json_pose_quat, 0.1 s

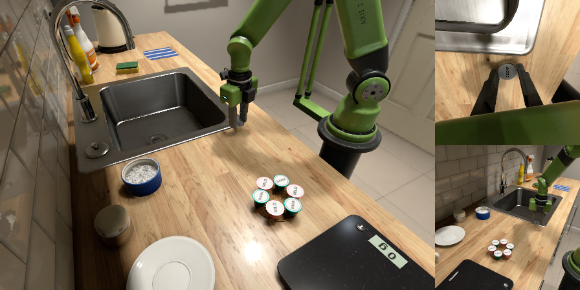R 267 -181 26, 0 0 -100, -95 -31 0, 36. Camera 591 347 457, -33 -69 -64, -89 45 -2
{"arm": {"position": [0.267, -0.181, 0.026], "rotation": [0.000, 0.809, -0.588, -0.001], "gripper": 0.036}}

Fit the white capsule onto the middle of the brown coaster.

{"arm": {"position": [0.268, -0.181, 0.044], "rotation": [0.000, 0.809, -0.587, -0.001], "gripper": 0.031}}
